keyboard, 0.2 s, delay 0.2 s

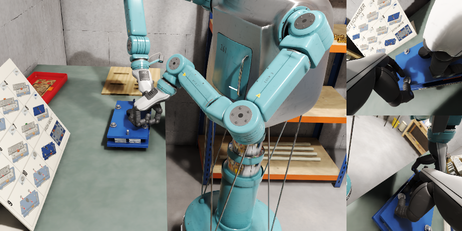R -65 577 1078, 0 100 0, 23 0 -97, 8, tips 17 31 107, 18 64 108, 6 44 74. L -61 576 952, 0 100 0, 90 0 44, 8, tips 17 -30 107, 18 -63 108, 7 -43 74. Base. Camera 635, 2 49 87, 100 -5 0

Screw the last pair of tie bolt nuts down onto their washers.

R> x6 thumb 0 -5 -1 index 1 -5 -1 L> x8 index 0 3 0
